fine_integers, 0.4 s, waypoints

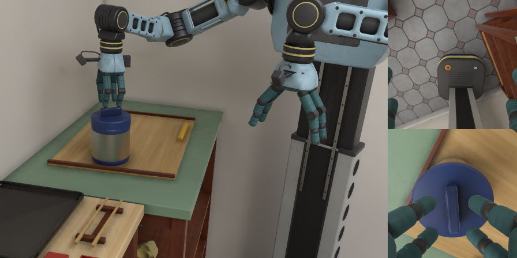R 431 -454 1049, 2 -1 -100, -51 -86 0, 30, tips 19 -23 131, 19 23 131, -19 23 131, -19 -23 132. L 472 82 1132, 0 0 -100, 0 -100 0, 112, tips 19 66 131, 19 -66 131, -19 -66 131, -19 66 131. Base. Camera 1265 395 1435, -77 -52 -36, -58 81 7
43060,-45396,104940,30269,-8227,274,2998,1890,-2291,13126,1857,2327,13123,-1857,2265,13118,-1857,-2311,13154,47214,8246,113239,-31393,-3,21,11170,1857,6612,13103,1857,-6615,13100,-1857,-6615,13100,-1857,6615,13100,0,0,0

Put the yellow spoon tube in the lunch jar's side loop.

41986,-47843,104900,30239,-8209,258,3004,1886,-2269,13121,1857,2316,13129,-1857,2253,13124,-1857,-2300,13160,47297,8343,113172,-31413,-1,15,11170,1857,6612,13103,1857,-6616,13100,-1857,-6616,13100,-1857,6616,13100,986,2047,1
